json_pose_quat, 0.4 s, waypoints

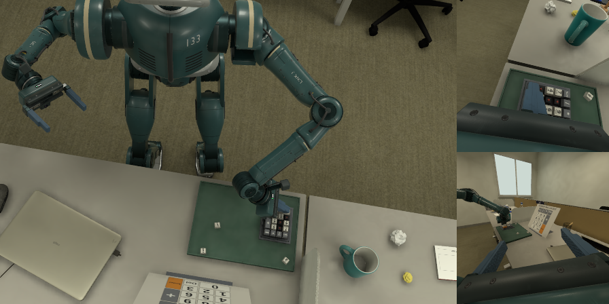R 283 -285 1016, 68 73 -7, 72 -65 25, 110. L 474 359 805, 11 69 -72, 99 -15 0, 0. Base. Camera 889 55 2117, -42 9 -90, 2 100 9
{"right": {"position": [0.283, -0.285, 1.016], "rotation": [0.188, -0.628, -0.373, -0.656], "gripper": 0.110}, "left": {"position": [0.474, 0.359, 0.805], "rotation": [0.244, -0.703, -0.603, -0.286], "gripper": 0.000}, "base": [0.000, 0.000, 0.000]}

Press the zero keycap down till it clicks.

{"right": {"position": [0.284, -0.285, 1.016], "rotation": [0.188, -0.629, -0.374, -0.656]}, "left": {"position": [0.479, 0.351, 0.816], "rotation": [0.236, -0.707, -0.608, -0.273], "gripper": 0.027}}
